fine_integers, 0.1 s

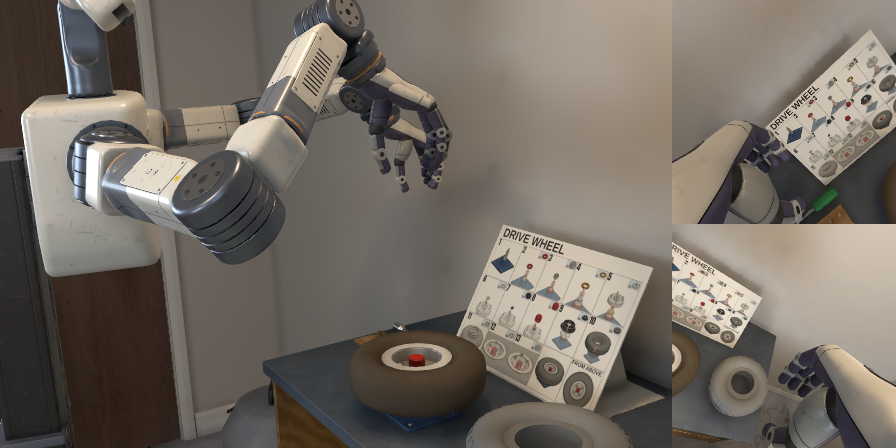R 472 -335 1365, 0 0 -100, 100 0 0, 49, tips 15 16 124, 21 79 125, 4 80 125, -12 78 122, -27 79 109. L 651 106 1240, 0 0 -100, -100 -8 0, 46, tips 15 -18 125, 21 -78 126, 4 -79 125, -12 -78 122, -27 -81 110. Base. Camera 86 -1429 1562, 24 94 -24, 96 -26 -6
47240,-33464,136546,22208,22216,12,4874,1531,1591,12422,2099,7928,12493,403,8001,12517,-1243,7766,12175,-2747,7869,10919,65130,10604,123981,-23059,21308,38,4552,1520,-1795,12451,2095,-7768,12565,407,-7927,12540,-1244,-7811,12165,-2744,-8070,10965,0,0,0

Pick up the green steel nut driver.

47218,-33469,136494,22216,22209,-2,4129,1532,1891,12422,2099,7528,12493,403,7501,12517,-1244,7395,12174,-2749,7616,10956,65744,12298,117981,-23336,21004,38,2469,1620,-3595,12051,2095,-6468,12366,407,-7127,12440,-1245,-7641,12165,-2744,-7811,10870,-19,-4,3
